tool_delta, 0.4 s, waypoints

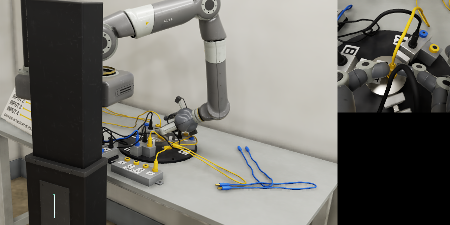R -2 564 1568, -78 50 38, 44 0 90, 8, tips 0 -19 158, 30 95 176, 0 13 160, -30 102 174. Base. Camera 636, 2 30 96, 100 -6 0

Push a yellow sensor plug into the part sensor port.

R498500500500500500516t500494500i500512494m500509500r500510493 B500500500
